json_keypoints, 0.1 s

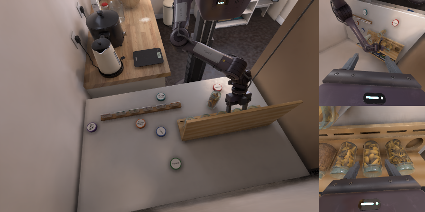R 640 -15 117, 48 6 -87, -12 99 0, 76. L 333 68 543, 46 -45 -76, -9 83 -54, 80. Base. Camera 971 -427 862, -50 1 -87, 10 99 -4
{"right": {"points": [581.9, -21.7, 221.4, 645.8, -62.0, 116.6, 634.2, 32.9, 116.7]}, "left": {"points": [277.2, 122.1, 634.2, 328.5, 110.0, 515.3, 337.5, 26.6, 569.7]}, "base": [0.0, 0.0, 0.000]}

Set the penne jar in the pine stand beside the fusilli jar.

{"right": {"points": [554.3, -30.7, 248.0, 620.8, -74.2, 143.7, 605.3, 30.2, 143.7]}, "left": {"points": [277.0, 121.9, 634.4, 328.2, 110.1, 515.5, 337.2, 26.6, 569.8]}, "base": [-0.1, 0.0, 0.000]}
